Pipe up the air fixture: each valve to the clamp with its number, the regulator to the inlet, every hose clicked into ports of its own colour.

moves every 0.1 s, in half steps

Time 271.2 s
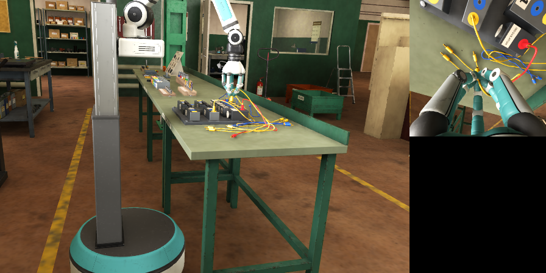C515 R538557663501600500596499471003t500490647i511497646m507508647r495508647l491497645e483409669

R536470605502566502500r500497499
R538488611502566500500t500499499i496501498
R539498613500564500500t500501499m496493495r502496497l502501499
R539504617500558498500t500503499r503496497
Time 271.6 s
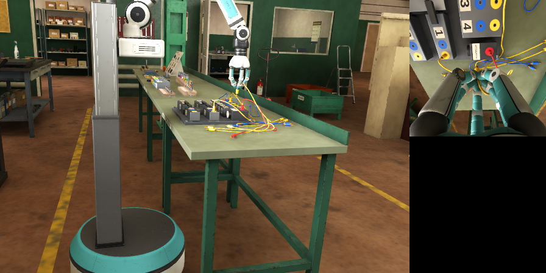C515 R547553687499600499571500429004t500488647i510496645m506507646r494507647l490497645e485410681

R536518607502544498500t500504499m496494495r504496496l503502498
R530540590502526500500
R520550559502512500500
R509546527
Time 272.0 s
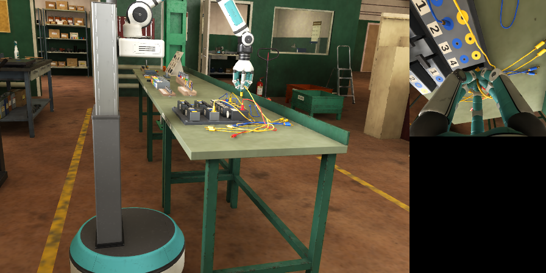C515 R554561707499600499553500415003t500489647i510496645m506506646r494507646l491497645e491419691

R502528504
hold
hold
R498498498
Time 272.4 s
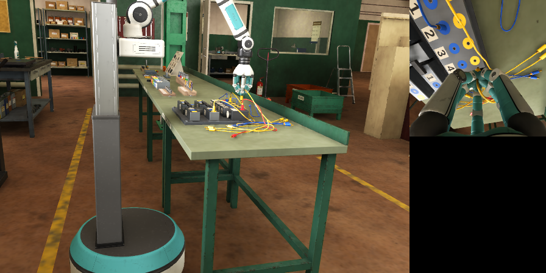C515 R554564708500600500553500415003t500489647i510496645m506506646r494507646l491497645e493422692

hold
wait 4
R498498496
hold
R498498496
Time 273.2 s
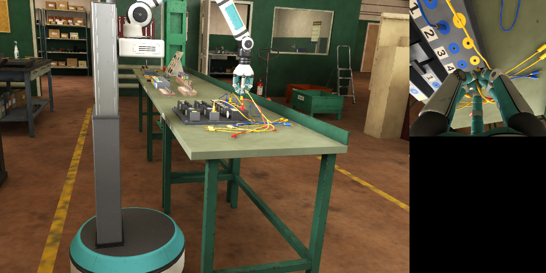C515 R554565708500600500553500415003t500489647i510496645m506506646r494507646l491497645e493422692

hold
hold
R490508513
R483520526
R486522519
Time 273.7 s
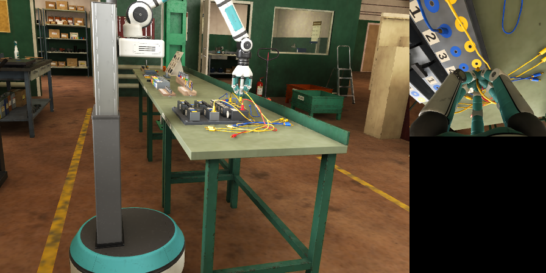C515 R553567711500600500553500415003t500489647i510496645m506506646r494507646l491497645e494423694

R494518501
R497514492
R497510490
R499508492
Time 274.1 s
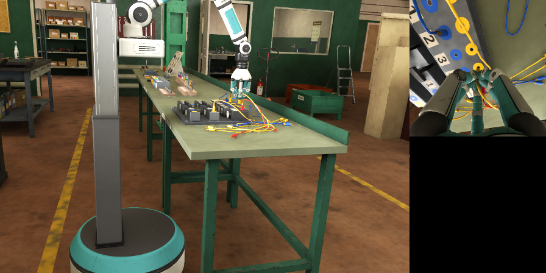C515 R552571711500600500553500415003t500489647i510496645m506507646r494507646l491497645e495425694

R499506494
R498506496
R498504496
R498502498t500502499r502500500
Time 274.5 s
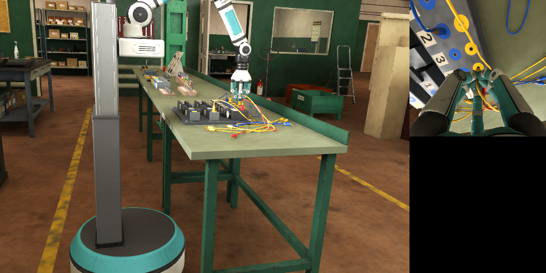C515 R552572710500600500553500415003t500489647i510496645m506506645r494507646l491497645e496426694

R498504500r502500501
Rt500503498r503499501
R500506500t500504498r504498500
R500510500t500505498r505497499
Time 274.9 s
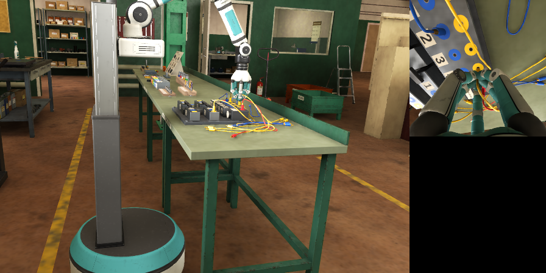C515 R552572710500600500553500415003t500489647i510496645m506507646r495507648l491497645e496426694

R498512500r505497497
hold
R498506498
Rt500501499r500499497
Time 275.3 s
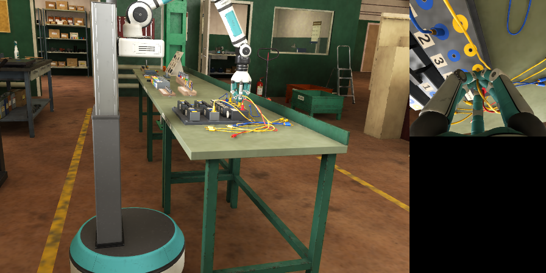C515 R552573710500600500553500415003t500490647i510496645m506507646r495507648l491497645e497427695

Rr499498497
hold
R498510498t500502499r501496497
R496516498r503495497
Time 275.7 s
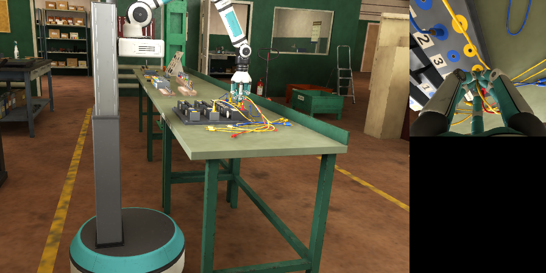C515 R553574710500600500553500415003t500489647i509496645m506507645r494507646l491497645e497427695

R496522498t500503499r504494498
R496526498
R494530497
R494526495t500501500r502500501
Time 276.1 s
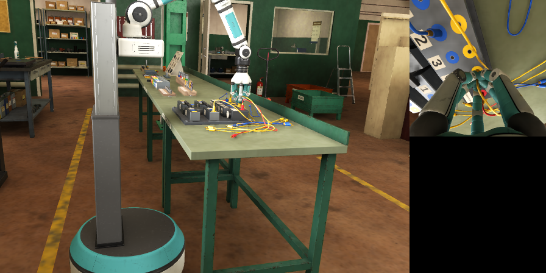C515 R553575711500600501553500415003t500489647i509496645m506506645r494506646l491497645e498428695

Rt500502500r503500501
Rr504500500
R494520497t500503499
R496514498t500504499r505500499
R496512496t500505498r505499498
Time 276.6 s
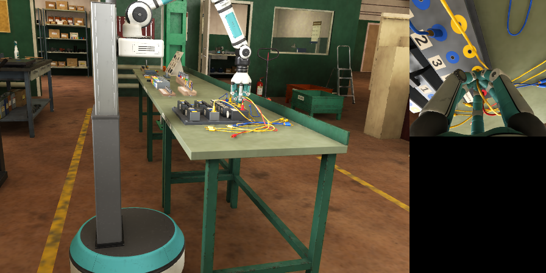C515 R553575711500600500553500415003t500489647i510496645m506506645r495507647l491497645e497428695

Rt500501499r500499499
Rr500498498
Rt500501498r501498498
Rt500492499i508498500m505507500r494508501l490497500
Rt500486498i510497500m506508500
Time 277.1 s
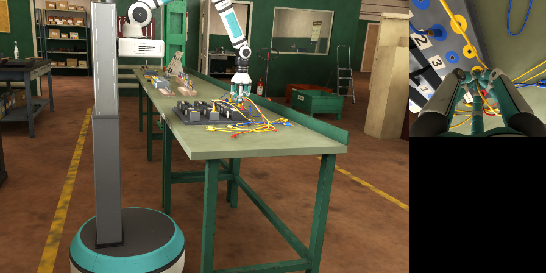C515 R553575711500600500553500415004t500488646i510496645m506507645r494507646l490497644e497428695

Rt500485498m506508500r494509500l490497500
R496504498t500485497i510497500m506508500r494509500l493498500
Rt500482501i502500501m506509500l499500501
Rt500488502i498501501m504507501l503501501
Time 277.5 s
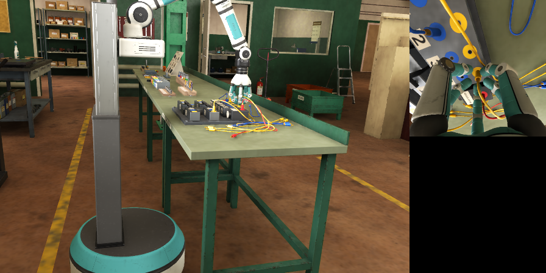C515 R552577710500600500553500415034t500469644i521493645m513516644r487518646l480494645e498429695

Rt500494503i495502502m502504502r499502500l504501502
Rm500501502
Rt500501501
hold
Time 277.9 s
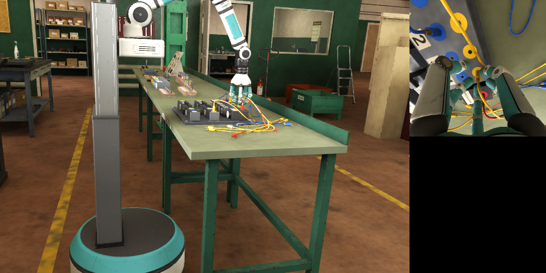C515 R552577710500600500553500415042t500463647i516495647m515520646r486520646l484495647e498429695

Rt500501500i499500500l501500500
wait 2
R498472498
R496440498
R493410487500496500500
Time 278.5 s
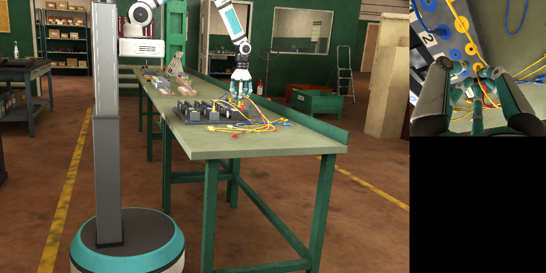C515 R552568710500600500553500415042t500463647i516495647m515520646r486520646l484495647e495425694

R489398469500492500500
R486416430502488502500
R480450393504484504500
R478478373504480504500
